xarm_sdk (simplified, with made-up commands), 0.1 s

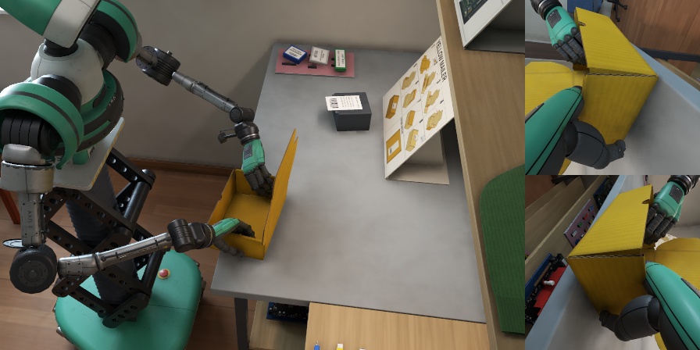R 449 -140 823, 64 -4 -77, 11 99 5, 6, tips 18 37 124, 21 59 124, 4 58 125, -12 63 122, -28 64 109. L 485 104 829, 64 -14 -76, 16 99 -5, 35, tips 15 -32 124, 21 -80 125, 4 -84 125, -13 -81 122, -27 -83 109. Base. Camera 646 -1051 2000, -11 71 -70, 99 14 -1
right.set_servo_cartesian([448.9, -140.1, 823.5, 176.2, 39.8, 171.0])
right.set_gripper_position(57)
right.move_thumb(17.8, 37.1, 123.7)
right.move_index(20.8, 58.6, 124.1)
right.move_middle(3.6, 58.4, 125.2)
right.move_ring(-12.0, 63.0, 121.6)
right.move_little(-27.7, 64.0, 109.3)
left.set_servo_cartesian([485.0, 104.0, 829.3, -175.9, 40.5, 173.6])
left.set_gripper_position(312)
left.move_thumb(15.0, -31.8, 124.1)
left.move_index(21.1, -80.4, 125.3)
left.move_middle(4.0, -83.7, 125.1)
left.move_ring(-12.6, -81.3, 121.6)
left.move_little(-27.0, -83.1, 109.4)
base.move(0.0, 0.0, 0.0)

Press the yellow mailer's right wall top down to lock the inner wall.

right.set_servo_cartesian([448.7, -141.2, 806.5, 177.1, 42.8, 172.2])
right.set_gripper_position(1)
right.move_thumb(16.1, 42.2, 121.7)
right.move_index(20.7, 58.0, 123.9)
right.move_middle(3.7, 56.8, 124.7)
right.move_ring(-12.0, 62.2, 121.6)
right.move_little(-27.8, 63.9, 109.3)
left.set_servo_cartesian([481.9, 104.8, 809.5, -177.9, 43.1, 171.7])
left.set_gripper_position(271)
left.move_thumb(15.0, -32.8, 124.1)
left.move_index(21.1, -75.4, 125.3)
left.move_middle(4.0, -78.7, 125.1)
left.move_ring(-12.6, -76.3, 121.6)
left.move_little(-28.0, -79.1, 109.4)
base.move(-0.1, 0.0, 0.0)
